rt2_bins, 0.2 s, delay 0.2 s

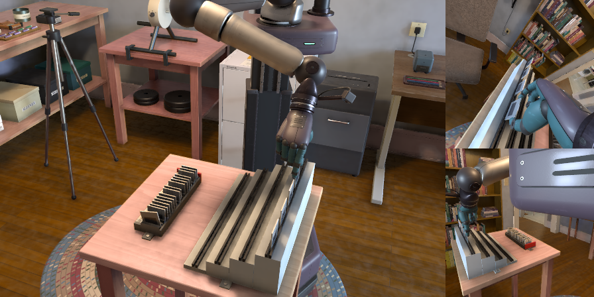R 529 24 153, 0 0 -100, 94 -34 0, 29, tips 15 16 124, 15 77 125, 6 44 71, -10 40 63, -21 39 57. Base. Camera 1408 -150 720, -86 -1 -51, -2 100 2

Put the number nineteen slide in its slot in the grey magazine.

0 135 92 129 128 128 87 217 128 128 128 128 128 128 128 128 127 128 128 127 128 129 127 128 128 128
